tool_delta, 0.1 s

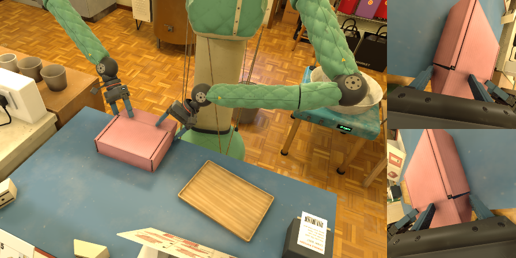R -243 829 888, 35 75 -57, -70 61 38, 81. L -61 829 815, -63 75 -18, -77 -60 21, 83. Camera 888, 4 71 71, 100 -5 0

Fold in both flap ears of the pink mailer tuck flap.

R497503505500500500499 L498496505499500500499
